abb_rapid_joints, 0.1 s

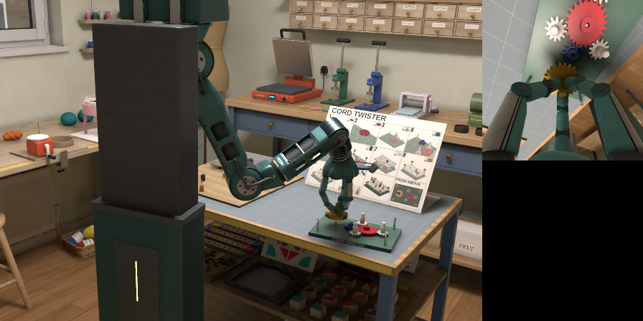R joints 57 18 107 28 -95 144, 353 -325 73, 0 0 -100, -98 18 0, 8, tips 0 -12 152, 10 6 152, -12 7 152. Torso joints 720. Base. Camera -1104 -643 651, 88 37 -29, 40 -92 2
MoveAbsJ [57.0,18.1,107.4,28.2,-95.2,143.5], vmax, fine, tool0;
g_MoveTo 8.3;
Set_thumb [0.0,-12.0,151.7];
Set_index [10.0,5.8,152.3];
Set_middle [-12.0,6.9,152.0];
Set_torso [719.7];
Set_base [0.0,0.0,0.0];

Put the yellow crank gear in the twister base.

MoveAbsJ [56.9,17.3,106.7,27.7,-93.4,142.9], vmax, fine, tool0;
g_MoveTo 0.0;
Set_thumb [0.0,-1.0,145.8];
Set_index [-6.3,-3.8,142.1];
Set_middle [2.9,-1.2,143.0];
Set_base [-0.1,0.0,0.0];
